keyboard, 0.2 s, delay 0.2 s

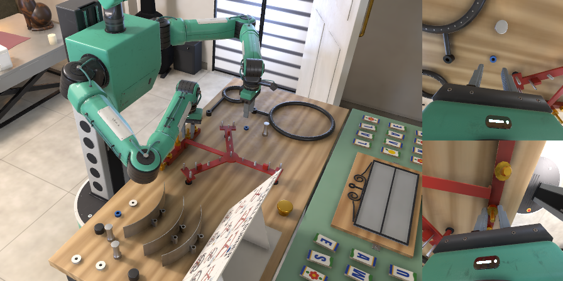R -67 962 1254, -1 100 -2, -99 0 12, 24. L 186 917 1363, 0 100 0, -47 0 -88, 42. Base. Camera 1006, 2 62 78, 100 -3 0

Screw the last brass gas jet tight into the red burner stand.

R> a1 f1 w1 z15
